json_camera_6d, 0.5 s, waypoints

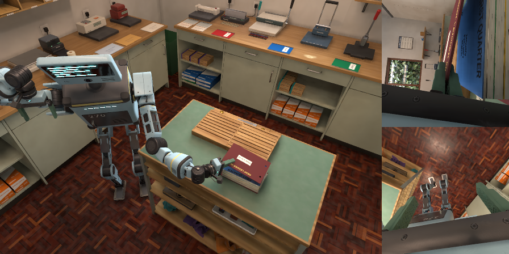R -670 -46 1113, 0 72 69, -99 11 -11, 110. L 221 185 1333, 89 -27 37, -10 67 73, 4. Base. Camera 1166, 0 -72 -69
{"right": {"position": [-0.670, -0.046, 1.113], "rotation": [0.153, 0.681, -0.716, -0.988, 0.108, -0.109], "gripper": 0.110}, "left": {"position": [0.221, 0.185, 1.333], "rotation": [0.451, 0.687, -0.569, -0.103, 0.674, 0.732], "gripper": 0.004}, "base": [0.000, 0.000, 0.000]}

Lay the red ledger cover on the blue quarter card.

{"right": {"position": [-0.670, -0.046, 1.113], "rotation": [0.153, 0.681, -0.716, -0.988, 0.108, -0.109], "gripper": 0.110}, "left": {"position": [0.222, 0.199, 1.345], "rotation": [0.453, 0.682, -0.574, -0.094, 0.677, 0.730], "gripper": 0.015}, "base": [0.000, 0.000, 0.000]}
